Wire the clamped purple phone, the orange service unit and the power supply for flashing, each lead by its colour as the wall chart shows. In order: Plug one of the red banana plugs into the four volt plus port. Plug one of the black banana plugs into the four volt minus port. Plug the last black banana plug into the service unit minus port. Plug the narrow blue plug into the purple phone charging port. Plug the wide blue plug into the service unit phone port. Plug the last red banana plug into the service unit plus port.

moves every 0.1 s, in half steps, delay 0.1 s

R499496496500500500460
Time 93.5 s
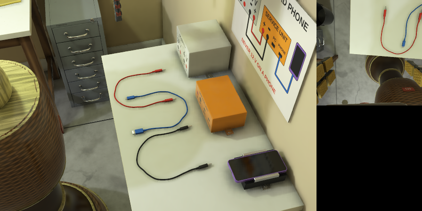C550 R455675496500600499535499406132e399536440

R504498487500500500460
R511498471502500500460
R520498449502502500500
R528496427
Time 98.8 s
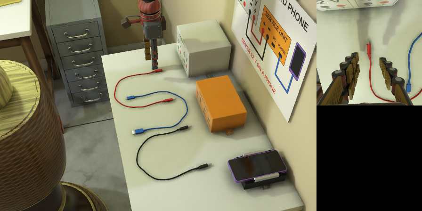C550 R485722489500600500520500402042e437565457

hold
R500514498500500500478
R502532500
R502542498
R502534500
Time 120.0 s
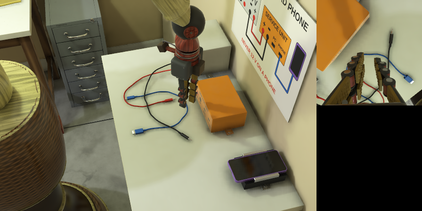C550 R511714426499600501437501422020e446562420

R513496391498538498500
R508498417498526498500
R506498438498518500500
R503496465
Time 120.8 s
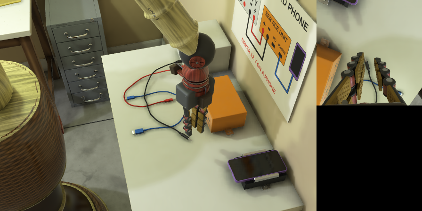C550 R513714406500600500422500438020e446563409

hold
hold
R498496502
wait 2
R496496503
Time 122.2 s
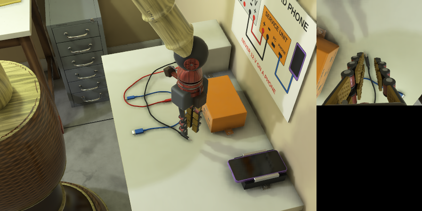C550 R510722412500600500428500431020e449567413

R476544531500486500500
R479546527500488500500
R487540517500492500500
R493530507
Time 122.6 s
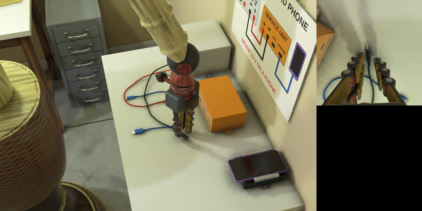C550 R506732418499600500434499425020e453572416

R498514500
hold
hold
R498500500500500500490
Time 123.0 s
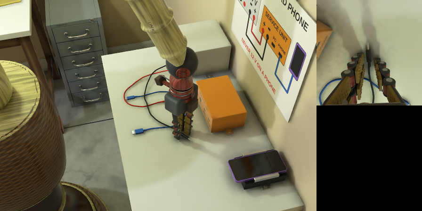C550 R506733418500600500434500425020e454573416

R498500500500500500490
R498500500500500500490
hold
R498500500500500500491
R498498498500500500488
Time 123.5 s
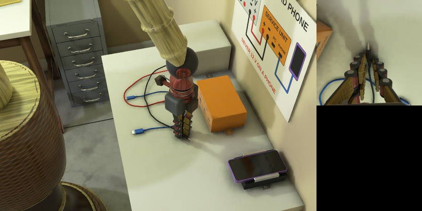C550 R506734418500600500434500425010e454573416

R498498498
hold
hold
hold
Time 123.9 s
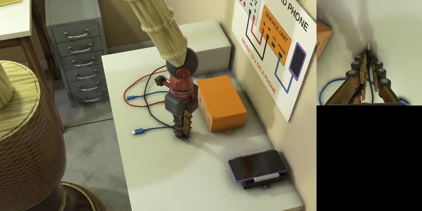C550 R506734418500600500434500425008e454573416

hold
hold
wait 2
R497484505500496500500
R496468513500490500500
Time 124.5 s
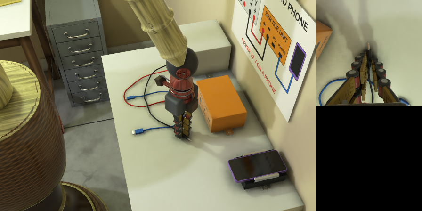C550 R506733418499600500435499424008e454573416

R497448525500472498500
R495440538500454500500
R494446552500438500500
R494460564500428500500
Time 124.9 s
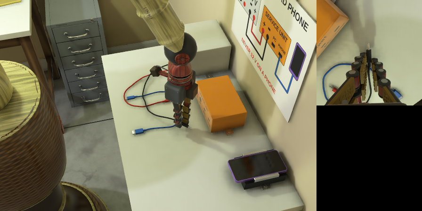C550 R505723425500600500458500409008e448566420

R494480571500424500500
R500496573502426500500
R511512567502434502500
R523522555502446500500
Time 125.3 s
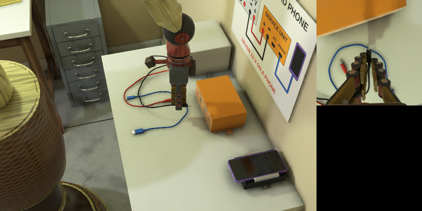C550 R506722439500600500508500400008e447566428

R527522535500468500500
R524520516
R513508504502498500500
R504500499
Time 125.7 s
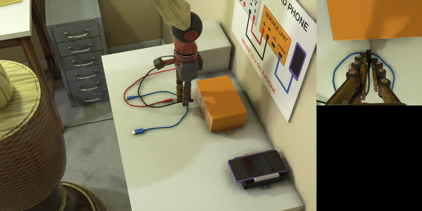C550 R511727444499600500522500402008e451571431

hold
hold
hold
hold
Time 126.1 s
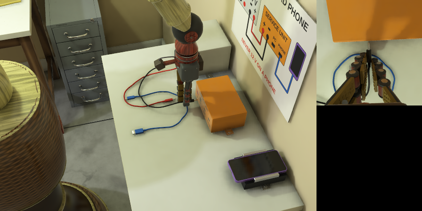C550 R511726444500600500522500402008e451571431

hold
R499498496
hold
hold
hold
